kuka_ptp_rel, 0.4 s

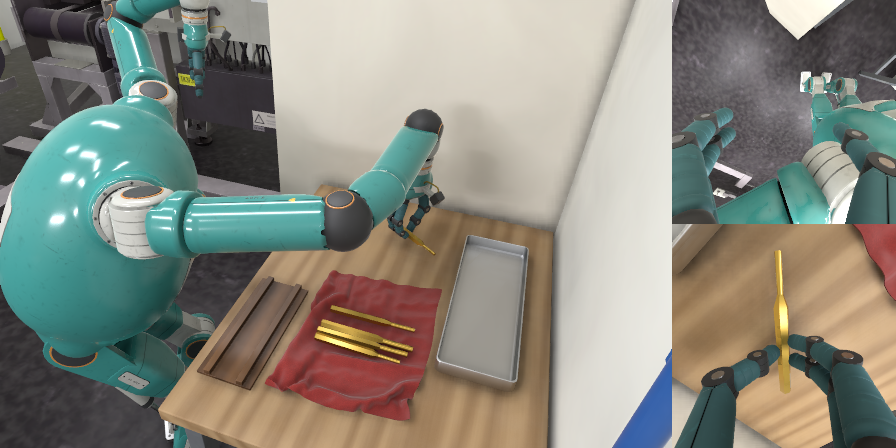R joints 113 53 -70 76 -84 99 30, 587 -158 923, -6 -2 -100, -94 -33 6, 7, tips 0 -13 145, 12 12 146, -12 12 147. L joints 104 128 -28 134 -30 113 -39, 197 327 1101, -10 -1 -99, -1 -100 1, 106, tips 0 62 145, 12 -61 146, -12 -61 146. Torso joints 385. Base. Camera 209 -950 1583, 21 77 -60, 97 -26 1

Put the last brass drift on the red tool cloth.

R: PTP_REL {A1 -3.20, A2 10.30, A3 1.93, A4 13.99, A5 0.87, A6 -0.45, A7 -8.65}
R: GRIP(0.0)
L: GRIP(106.9)
